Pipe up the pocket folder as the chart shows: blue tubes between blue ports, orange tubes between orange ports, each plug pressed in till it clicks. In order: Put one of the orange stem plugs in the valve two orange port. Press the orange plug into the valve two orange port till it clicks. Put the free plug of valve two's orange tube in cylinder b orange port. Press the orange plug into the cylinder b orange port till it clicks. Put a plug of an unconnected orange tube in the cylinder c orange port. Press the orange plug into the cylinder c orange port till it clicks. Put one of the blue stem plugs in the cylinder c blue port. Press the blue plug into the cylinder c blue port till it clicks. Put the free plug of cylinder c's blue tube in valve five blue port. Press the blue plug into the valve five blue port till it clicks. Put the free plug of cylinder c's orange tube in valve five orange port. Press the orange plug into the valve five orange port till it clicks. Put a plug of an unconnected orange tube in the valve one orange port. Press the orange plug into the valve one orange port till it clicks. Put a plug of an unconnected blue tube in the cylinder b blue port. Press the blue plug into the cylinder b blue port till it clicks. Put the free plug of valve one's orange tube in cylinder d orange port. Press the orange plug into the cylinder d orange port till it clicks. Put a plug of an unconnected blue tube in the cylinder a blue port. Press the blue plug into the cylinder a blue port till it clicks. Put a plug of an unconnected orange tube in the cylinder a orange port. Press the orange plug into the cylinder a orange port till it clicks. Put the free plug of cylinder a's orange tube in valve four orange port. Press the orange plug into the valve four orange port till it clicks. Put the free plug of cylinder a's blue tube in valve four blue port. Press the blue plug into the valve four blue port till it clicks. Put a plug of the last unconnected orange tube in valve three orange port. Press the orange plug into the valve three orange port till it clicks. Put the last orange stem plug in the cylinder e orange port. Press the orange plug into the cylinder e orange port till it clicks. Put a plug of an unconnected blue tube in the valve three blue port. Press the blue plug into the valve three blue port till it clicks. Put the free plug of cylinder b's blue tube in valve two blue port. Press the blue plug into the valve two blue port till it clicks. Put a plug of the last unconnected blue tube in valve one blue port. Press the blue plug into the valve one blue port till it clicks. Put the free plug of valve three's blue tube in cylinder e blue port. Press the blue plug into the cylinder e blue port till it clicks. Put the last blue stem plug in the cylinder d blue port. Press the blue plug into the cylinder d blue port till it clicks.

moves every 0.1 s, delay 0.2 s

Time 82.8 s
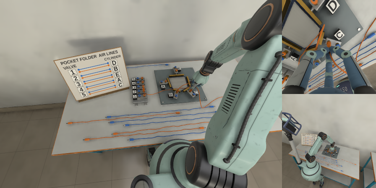C560 R596661356500600500530500405000t500493648i507503648m493504648e573531306 E495560

R500505501i468482470
R500509501
R499511501
R499513500t500528481i469482472m534479470
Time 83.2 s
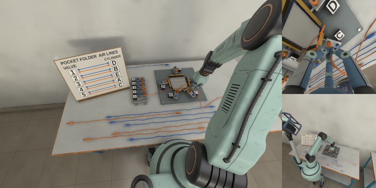C560 R596662357500600500530500405000t500494647i505503647m493505648e573532306 E495560

Rt500524484i472485477m528482476
Rt500520488i476487482m524485482
Rt500517491i481490487m519488487
Rt500513494i486493491m514490491
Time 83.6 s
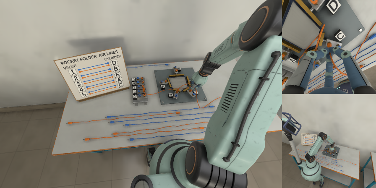C560 R596664357500600500530500405000t500495647i506502647m496504647e574533308 E495560

Rt500510495i489494493m511492493
R500503500t500502497i495498496m504496496
R500497500t500488499i508506499m490504499
R501493500t500480500i517511500m481510500
R501489500t500478499i517511499m479511500
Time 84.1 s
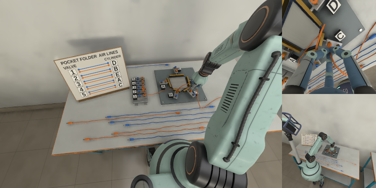C560 R596663357500600500530500405000t500494647i507503647m496504647e574533307 E495560

R500480500t500486500m485508501
R499472500i506504500m493504500
R500468500t500499500
R500469501500498500500
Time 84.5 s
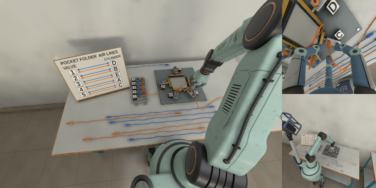C560 R596658357500600500530500405038t500472647i523513646m477513646e572530304 E495560

R496474507501488498500
R492480513502477496500
R489487518501471495500
R488495520500468495500
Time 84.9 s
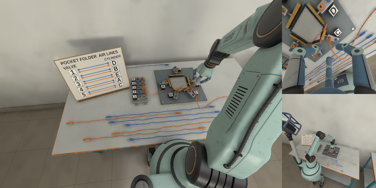C560 R595645358501600501537501407042t500471647i525515646m475515646e569523298 E495560

R489499520499467495500
R489501520499467495500
R489502520498467495500
R489502519498467494500
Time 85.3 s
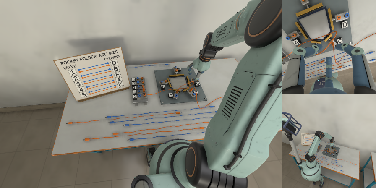C560 R591641366508600503575496435042t500471647i525515646m475515646e565524299 E495560

R490503518498468494500
R490503517497468494500
R490504517496468494500
R490504518496468494500
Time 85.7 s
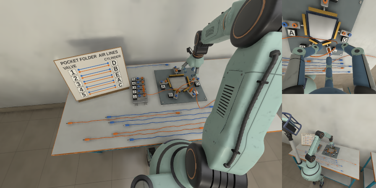C560 R586642375514599505597487480042t500471647i525515646m475515646e562527304 E495560

R490505517495468494500
R490504516495467493500
R491504516495468493500
R491504516495468493500
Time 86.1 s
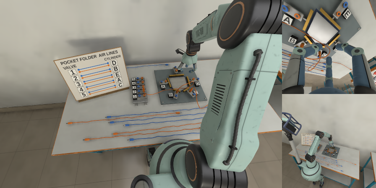C560 R582644383521598507593478529042t500471647i525515646m475515646e559531309 E495560

R490505517494468493500
R490505517494469492500
R491505516494469492500
R491505516493468492500
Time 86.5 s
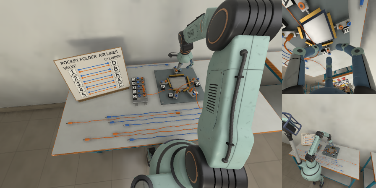C560 R578646391527596510565475572042t500471647i525515646m475515646e555535313 E495560

R491506516492468491500
R490506516492468491500
R491506516492470491500
R491506516492470490500
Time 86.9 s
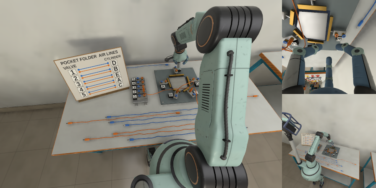C560 R575648398533593513520479596042t500471647i525515646m475515646e552540317 E495560

R491507515491470490500
R490507516491469490500
R490508517491469489500
R491508516491471489500
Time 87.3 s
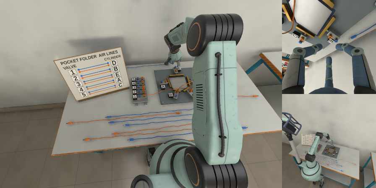C560 R571650405539590518473493596042t500471647i525515646m475515646e548546321 E495560

R491509516490471488500
R490509517490471488500
R490510517489471487500
R490511516489471487500
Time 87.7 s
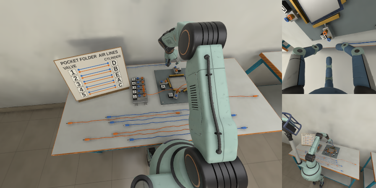C560 R567654413545586523434515573042t500471647i525515646m475515646e544553325 E495560

R491513516489471487500
R491514517489472486500
R491516517488473485500
R491518517488472485500
